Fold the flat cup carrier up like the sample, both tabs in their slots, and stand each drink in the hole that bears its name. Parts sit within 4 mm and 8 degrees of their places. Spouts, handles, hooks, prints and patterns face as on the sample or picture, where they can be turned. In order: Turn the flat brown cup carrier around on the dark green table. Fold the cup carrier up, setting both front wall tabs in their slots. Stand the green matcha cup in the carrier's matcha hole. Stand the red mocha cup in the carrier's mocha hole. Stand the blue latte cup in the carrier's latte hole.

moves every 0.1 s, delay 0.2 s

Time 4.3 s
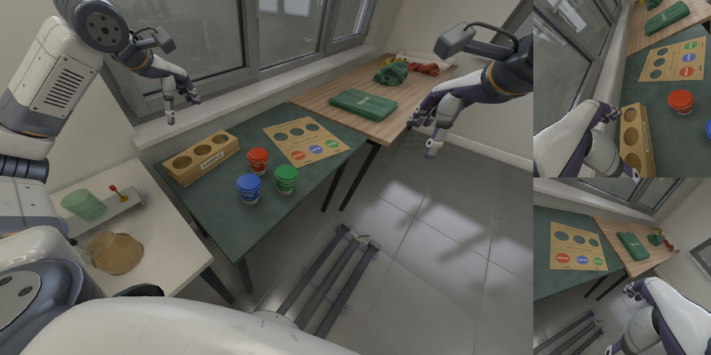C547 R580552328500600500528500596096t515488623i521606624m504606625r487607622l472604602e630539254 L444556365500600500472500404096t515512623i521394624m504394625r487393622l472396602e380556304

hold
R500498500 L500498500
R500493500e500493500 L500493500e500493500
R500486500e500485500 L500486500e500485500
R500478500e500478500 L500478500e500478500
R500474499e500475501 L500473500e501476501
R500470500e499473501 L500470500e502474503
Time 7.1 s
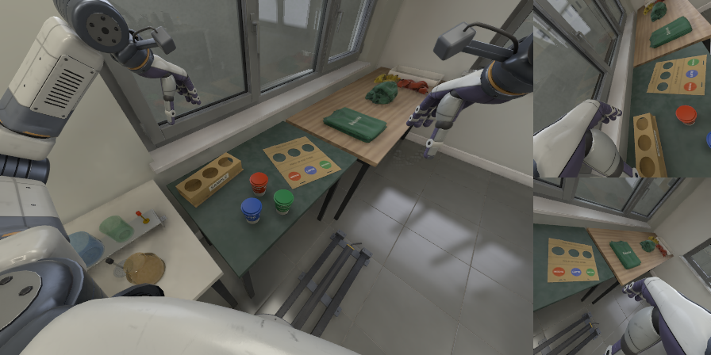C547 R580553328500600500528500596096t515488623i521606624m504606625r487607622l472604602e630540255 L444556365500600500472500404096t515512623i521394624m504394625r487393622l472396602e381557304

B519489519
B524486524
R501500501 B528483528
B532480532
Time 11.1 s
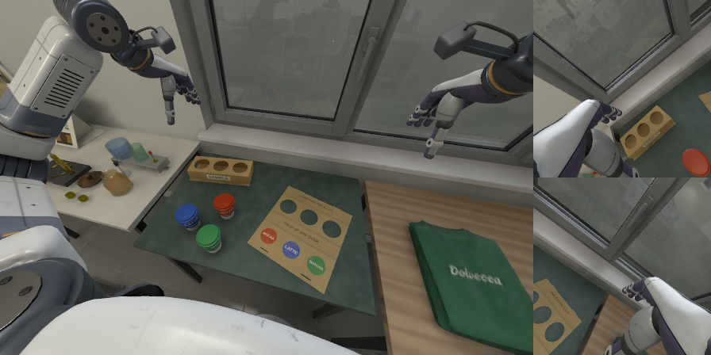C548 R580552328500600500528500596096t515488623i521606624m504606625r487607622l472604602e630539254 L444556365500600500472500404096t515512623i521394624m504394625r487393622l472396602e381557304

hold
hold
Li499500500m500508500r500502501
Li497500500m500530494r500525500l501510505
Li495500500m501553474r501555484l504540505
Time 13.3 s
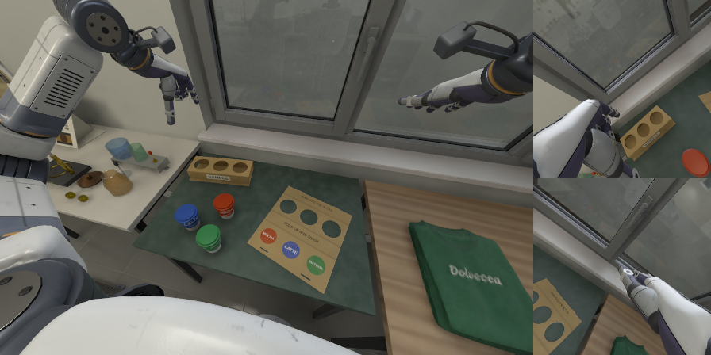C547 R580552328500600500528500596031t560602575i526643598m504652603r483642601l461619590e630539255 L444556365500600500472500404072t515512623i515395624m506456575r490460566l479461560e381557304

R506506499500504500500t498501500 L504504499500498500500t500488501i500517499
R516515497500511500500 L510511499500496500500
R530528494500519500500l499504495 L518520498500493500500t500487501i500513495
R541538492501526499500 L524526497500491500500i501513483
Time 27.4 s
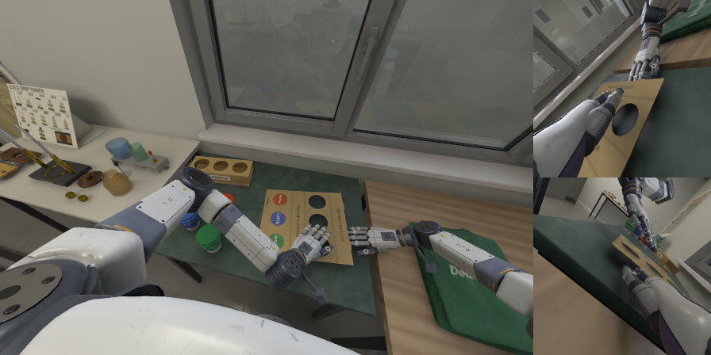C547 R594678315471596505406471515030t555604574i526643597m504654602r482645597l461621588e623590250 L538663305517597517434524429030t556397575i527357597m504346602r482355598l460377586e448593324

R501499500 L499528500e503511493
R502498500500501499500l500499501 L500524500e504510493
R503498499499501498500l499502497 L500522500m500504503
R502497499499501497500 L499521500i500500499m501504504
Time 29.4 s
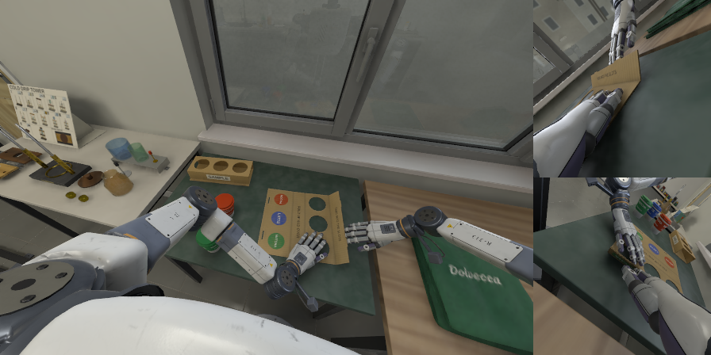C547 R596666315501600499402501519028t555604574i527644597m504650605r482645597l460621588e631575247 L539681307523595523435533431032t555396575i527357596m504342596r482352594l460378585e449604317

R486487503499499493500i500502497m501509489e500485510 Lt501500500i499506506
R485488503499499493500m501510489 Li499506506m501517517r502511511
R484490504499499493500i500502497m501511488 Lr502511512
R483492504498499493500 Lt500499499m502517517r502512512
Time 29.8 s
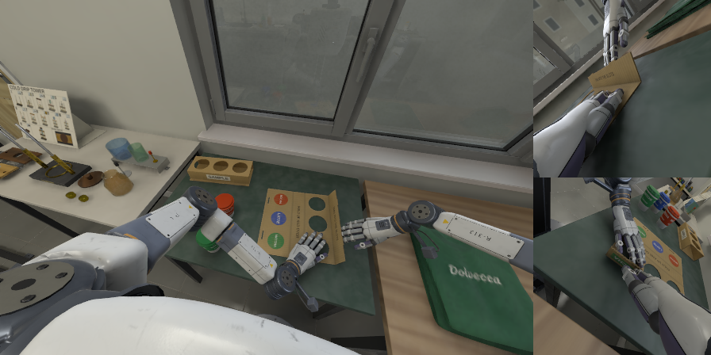C547 R593661315513599498403514518027t555604574i527643597m504648606r482645598l461620588e632569249 L539681307523594524435533431031t556397576i527358598m504344598r482353595l460378586e449605317

R483493504498499493500i500503497m502512485 Lt499499499i500505506m502518517r503513512l501500500
R483494503498499492500m502513484 Lm504519518r504512511
R486497503499499494500 Lt498499499i499505506r505512512l501500500
R490500502499499497500i500502497m501514482 Lt499500500i499503504m505519518r505513512l500500499
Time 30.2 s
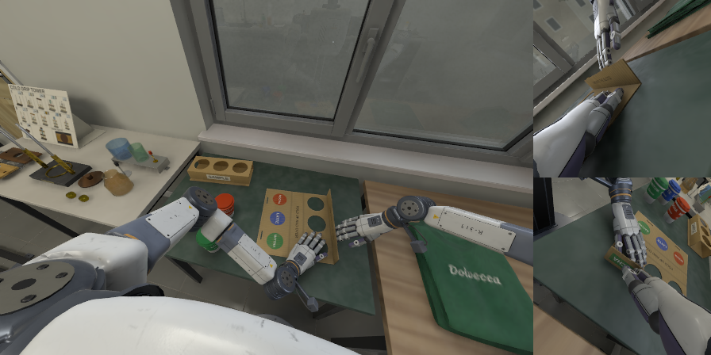C547 R589658316525597496405525518028t555604574i527644596m504648607r482645597l461621588e631565254 L538681307523594525436534431030t556397575i527358598m502345600r480355597l460378587e449605318

Ri500500499m501514481 Lm505519518l500499499
Ri500499501m501515481 Lt501500500m505520518r506512512
Ri500497503m501515481 Li499505505r506513513
R497503501500499503500m501515481 Lm506520518
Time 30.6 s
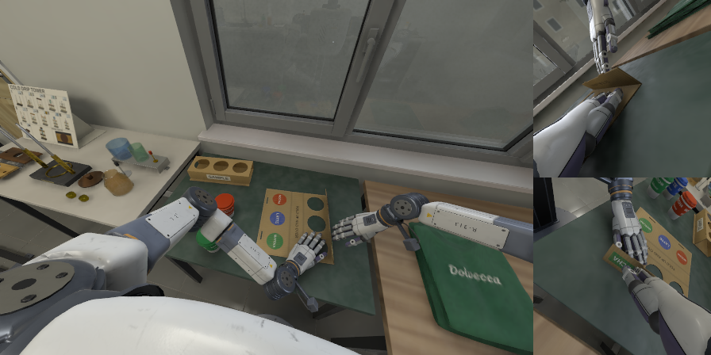C547 R587657316530595495406530518029t555604574i527646594m505649606r482645597l461621588e630563257 L538681307523594525436534431029t555396575i527358599m502345601r480355597l460377585e449605317

R504507501501499508500m501515479 Lm506521518r506512512
R512513500502499514500m501515478 Lt501500500i499502502r507512512
R518517500502499517500m501513478 Li498502502l500500499
R520520500503499517500m500509483 Lm506521518
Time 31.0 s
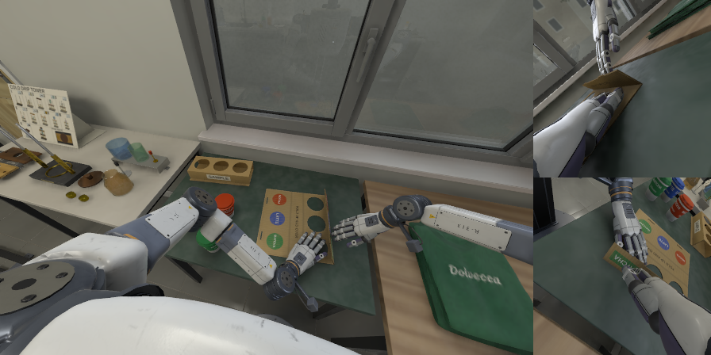C547 R589659316522598496404522518032t555604574i527643597m505658596r482645597l461621588e631565254 L539681307523594525437534431029t556396574i528359599m503346601r481355598l460377585e449605317

R517520500503500516500m499506488 Li497501501r506512511
R514521500503500514500m499505491 Lt499500500r506511511
R511521500502500513500 Li497500500
R507521501502500511500m499502496 Li497500500r506512511l500500501
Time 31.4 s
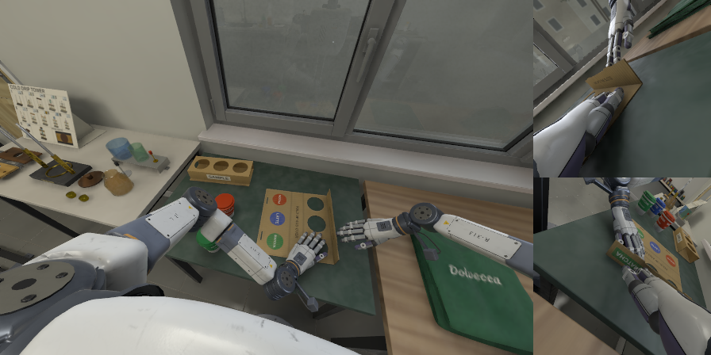C547 R595665316503600500402503518034t555604574i527643597m506663589r482645597l461621588e632572249 L539681307523594525437534431029t557396574i528358599m504346601r482355598l460377585e449605317

R503518501501500509500m498500499l500499501 Li497500499r506511510
R499515502501500507500m498498504l499502497 L498514498m505522519
R497513502501500505500m499497505 L500508499i496499499r506512511
R496511502501500504500m500496506 L502501501i496501501l500500499
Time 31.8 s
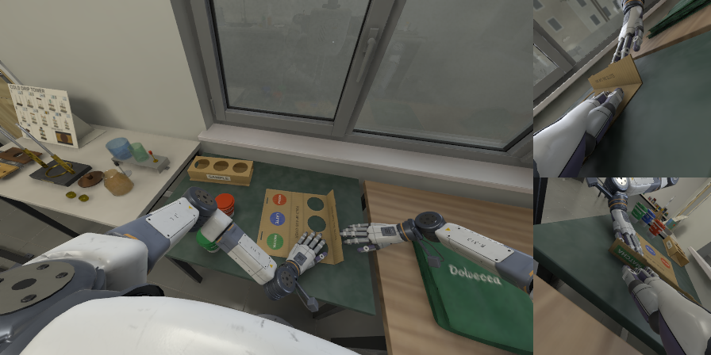C547 R596672316489599502402489518035t555604574i527643597m504664586r482645597l461620589e629580248 L539681307523594525436534431029t556396574i528358598m504346601r482355597l460377585e449605317

Rm500497506 L504495503i497500501m505522519
R499504501m500497505 L504493503i501499499r504510509l500500499
Rm500497504 L505491503i502498498m503518514e505484511
Rm500497504 L503490503i502499499m501513510r502505504e504484511
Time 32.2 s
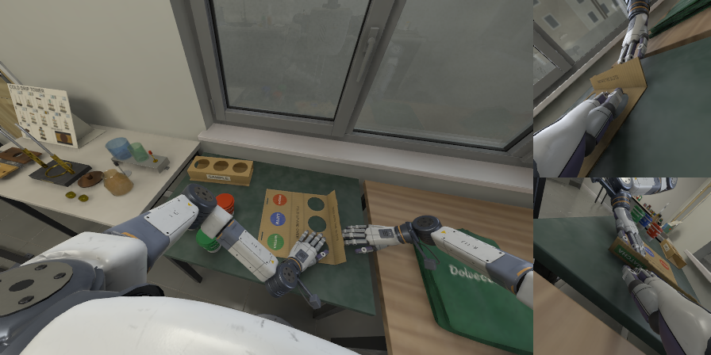C547 R594675316485599503403484518033t555604574i527643597m504659594r482645597l460621588e627584248 L539677308521595523436531430026t556396574i524358598m507352608r485362604l460377585e449603318

Rm500496505 L496489500r500501501
R501500500 L485489497i501500500m500506504r496493494
L470493492m500499500r495491492
L459499489m498493495r496491491e468495502
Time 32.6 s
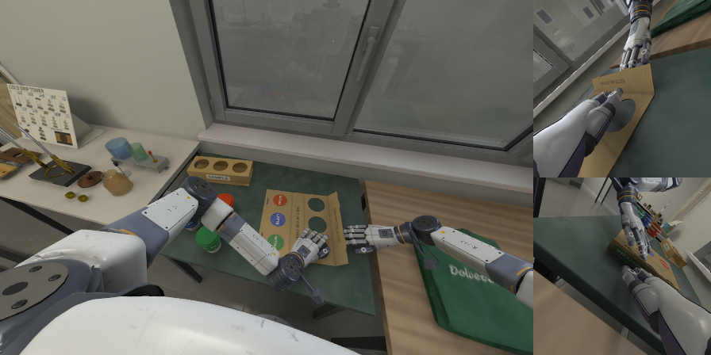C548 R594675315485599503403484518030t555604574i527643597m504654601r482645597l460621588e627584248 L537672308518597519434526430021t556396574i526356597m508364618r486366607l460377585e447598321

L453503487m497486488r498494494e464496499
L453503488m497486487e462498496
L458503488m498490490r500498498e457504489
L466502490e461505488
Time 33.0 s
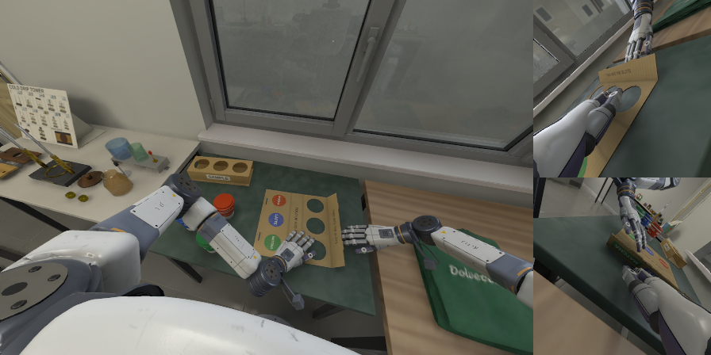C547 R594675315485599503403485518030t555604574i527643597m504653602r482645597l460621588e627584248 L523672304517597518434525430026t556397574i527356597m506354610r482356599l460377585e438597322

Rl500499501 L480501494
Rl500502497 L492501498
hold
hold
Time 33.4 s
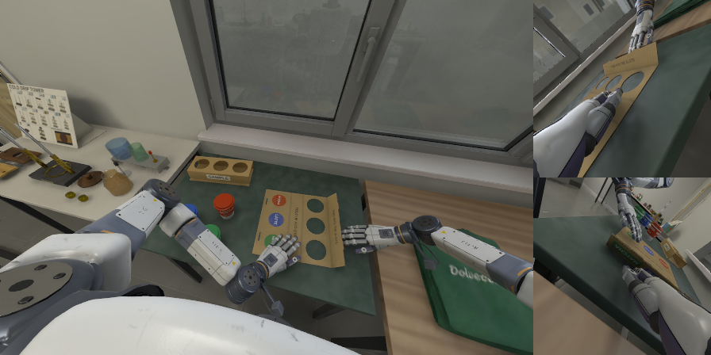C547 R594675315485599503403485518030t555604574i527643597m504653602r482645597l461620589e627584248 L512673301517597518433525430030t556396574i527356597m504347602r482355597l460377585e424598318

L500501500500501500500
R497500498 L495506498500502500500
R495501497500501500500 L491512496500503500500e488505492
R494501496 L492518496e486511487
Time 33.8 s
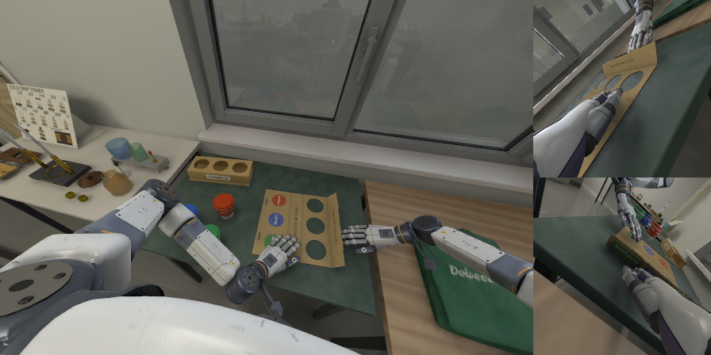C547 R594675315485599503403485518030t555604574i527643597m504653602r482645597l461621588e627584248 L511674300517597517433525430030t556396574i527356597m504347602r482355597l460377585e423598318

R494501496500501500500 L496521498e492513487
R494501496500501500500 L499521500
R494501496 L499520500m500502502
R494501496499501501500 L499516500
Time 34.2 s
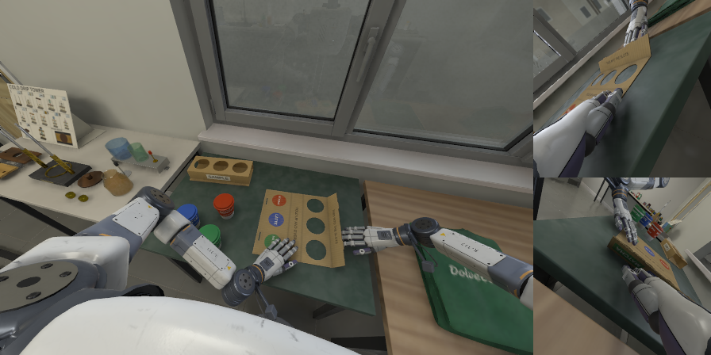C547 R592675314485599503403485519030t555604574i527643597m504653602r482645597l461621588e628583247 L509679300519597518431526432032t556396574i527355595m504343598r482353595l460377585e420601314

R494502497 Lm500504506r500503504l500501501
R493502499500501500500 Lm500506507r500506508l500501501
R492501501 Lm500506508r500507509l500502503
R491500502 Li501505507m500508510l500503504
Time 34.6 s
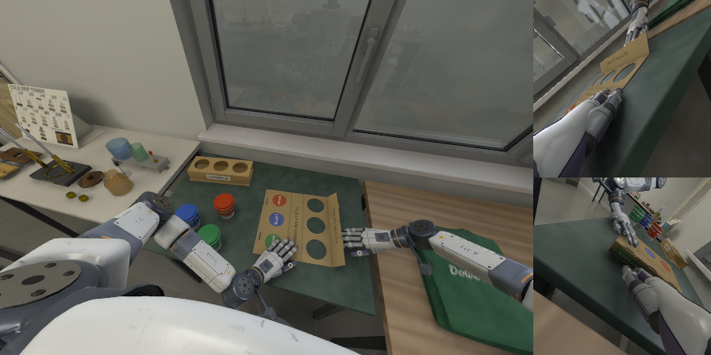C547 R589676313485599503403484520030t555604574i527643597m504653602r482645597l461621588e628583246 L510682300521595521432530433035t556396574i527352591m504340594r482350591l460376583e420604312

R490500503m501502498 Li501506508m500508510
R488501503 Li501507508m501509511r500507509l500502503
R485500504m501504496 Li501507509m501510512r500508510
R480497504 Li501508509m501511512r501508510
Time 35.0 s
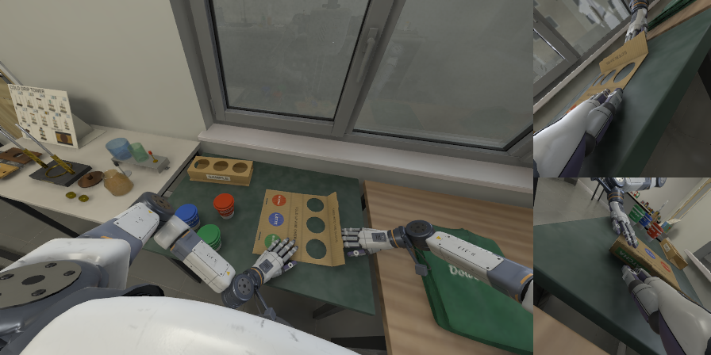C547 R587675313485599504404484521028t555604574i527643597m504651605r482645597l461621588e628583246 L510681300522595522433531433034t556396574i526352592m504342595r482351593l460377584e420604312

R475491505m501504496l500499501 Li501509510m501512513l500500501
R472480505i500500501m502506492l499502497 L499511499i502508509m502512513r502508509
R476468507 Li502510510r502509509
R474465506i500502498m501499500 Li502511511m503512513
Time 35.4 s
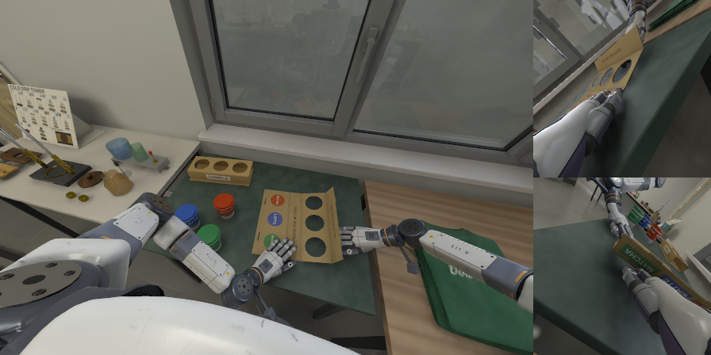C547 R580673314485599504404484521028t555604574i527642598m504652604r482645597l461620589e628583247 L510681301523595523434532432033t556396574i526354594m503343597r481353595l460377585e419604312

R470467507m500503495 Lm503512513
R465474508m500505493e499485514 Li503510510m503513514r502509509
R460480509i500503497m499507490r500502498l500502497 Li503510510m503513514r503509509
R457489509m499509488r500500499 Li503510511m503514514r503509509l500498497
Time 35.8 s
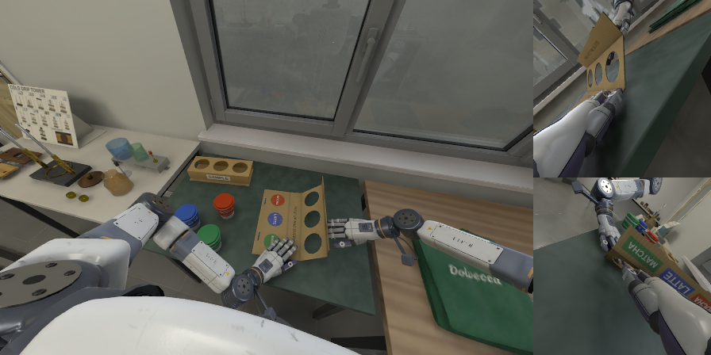C547 R570661316485599504403485521027t555604574i527642598m505649608r482644598l460621588e630577249 L510681301523594523434533432032t556396574i526355595m503344599r481354596l460378587e419604312

R456496509i500499500m499509487 Li503509510m503515515r503509509l500498498
R461502508i500500499m498509486 Li502511511m503515515r502510510
R469505507500500502500i500499500m498508486 Li502510510m503515515r502510510
R492507503501500506500m499505489r500500501 Li502510510m503515515l500498498
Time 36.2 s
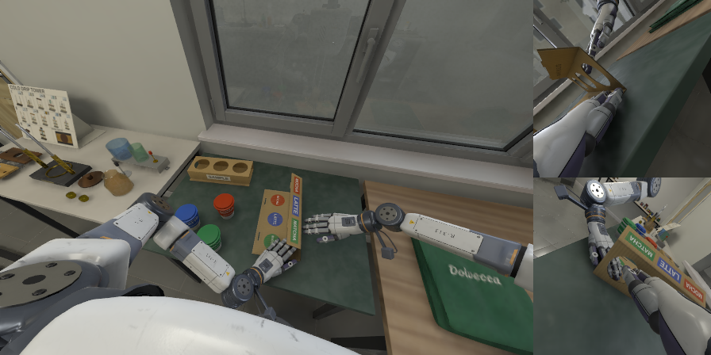C547 R555658319485599504403485521029t555604574i527643597m505651606r482645597l461620588e627574256 L510681301523594523434533432031t556396574i527356596m504345600r482355597l460377586e420604312

R513507499502500511500m499507488 Lm503515515
R529509496503500516500m499507492
R531512496504500519500m499505495 Lr502510510
R530517496504500519500m500501500 Lm502516515
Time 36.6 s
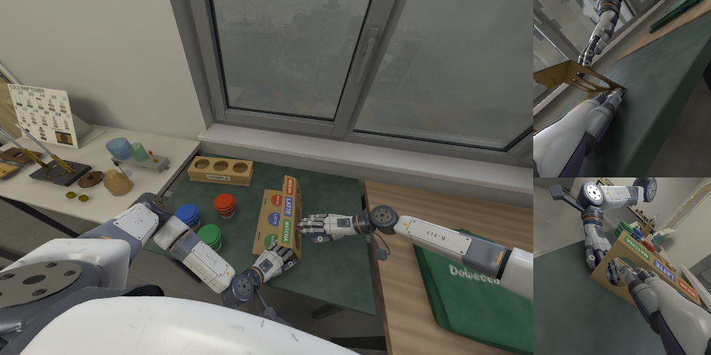C547 R553660319476597505405476520031t555604574i527643596m504656595r482645597l461620588e626579256 L510681301524594523434533433030t556396574i527357597m505346601r483356597l460376584e420604312

R525518497504500519500m500501501
R519509495504500519500m501500501 Li501509509r502509509
R514497494504500518500m501499502 L498513497m502515514
R507479492504499517500m501499502 L499507498
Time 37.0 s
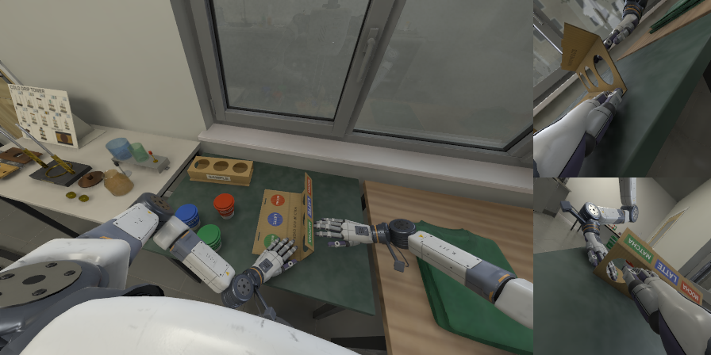C547 R564666317449586511416448518032t555604574i527643596m504658595r482645598l461620588e624593245 L510680301524594524434533433030t556396574i527357598m504346602r483356598l460376584e420604312

R502466490503498517500m500497505 L501501501
R500458489503498518500m500498504 L503496503
R499457488503498518500m500497504 L504493504r501506506e507487514
R499463490503499516500 L505490504i500503503m502511510r501505505
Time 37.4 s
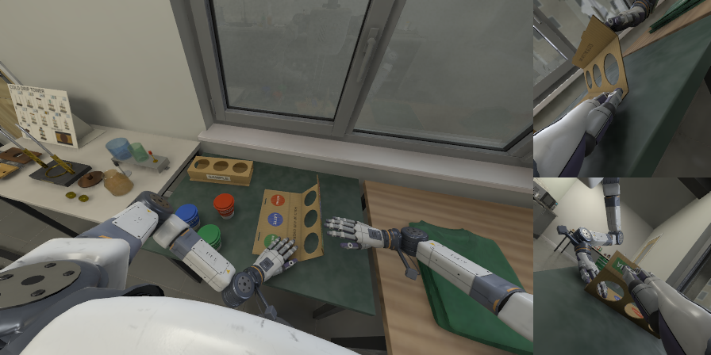C547 R565656313433573514428432514031t555604574i527643596m504656599r482645598l461621588e624595241 L511679301522595522433531432026t556396574i528360601m505349605r483359602l460376584e419604312

R498472492502499512500m500499502 L505488504i500501500m501510508r500501501
R499484496 L500487499497497503500i499495495r499495495
R499494498500499503500 L495488493498492502500i499493493m500503502r499493493
L490493485498486501500i499493493m499495496r499493493
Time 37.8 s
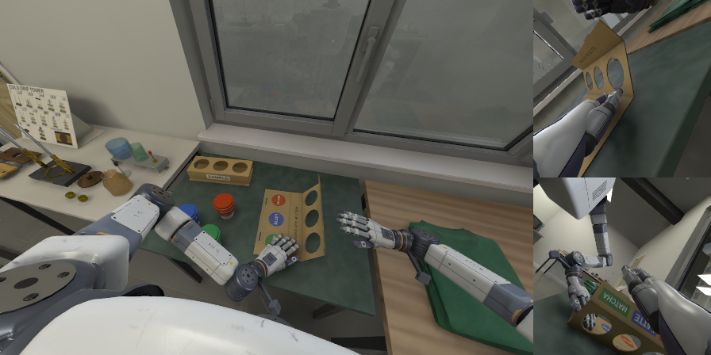C547 R563641309420558515443419510030t555604574i527643596m504654601r482645598l461621588e626593235 L512674302519596519432526432019t556396574i528365605m506359614r484364606l460376584e420600315

Rm500500499 L487499481499483501500m498489491r499496495e504521484
L485503478500481501500m498490491e506525480
Rm500500499 L485503478500480500500m499491491e507526478
L485504478500480500500
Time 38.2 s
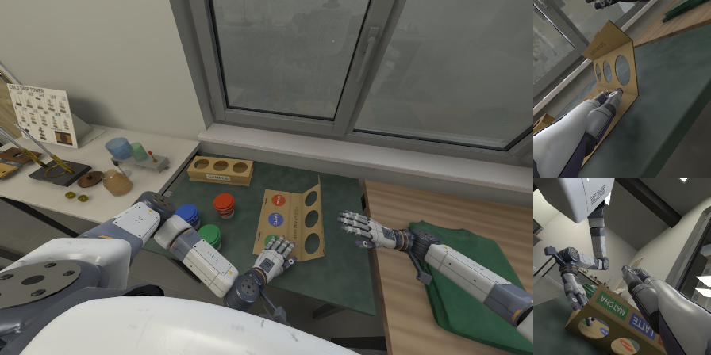C547 R563641309419557515444418510030t555604574i527643596m504653602r482645598l461621588e627593235 L507672297514597520446524420026t556396574i527357597m505354609r483356598l460376584e421604312

Rm500500501 L486503480500482500500r500499500
R500500500 L491502487500488501500
L496501495m500499499
hold
